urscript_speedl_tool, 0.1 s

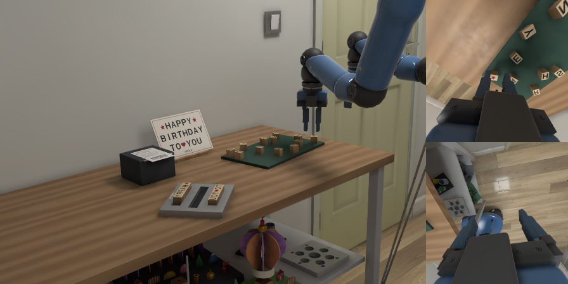R 516 408 1910, 0 100 0, 75 0 66, 94. L 310 436 1678, -1 100 -1, -96 0 27, 28. Base. Camera 505, -1 27 96, 100 4 0

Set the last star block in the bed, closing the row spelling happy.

speedl(in_tool([0.000, 0.000, 0.000, 0.00, 0.00, 0.00]), a=5) # right
rq_move(0) # right
speedl(in_tool([-0.036, -0.016, 0.010, 0.01, -0.05, 0.00]), a=5) # left
rq_move(178) # left
set_base([0.000, 0.000, 0.00])
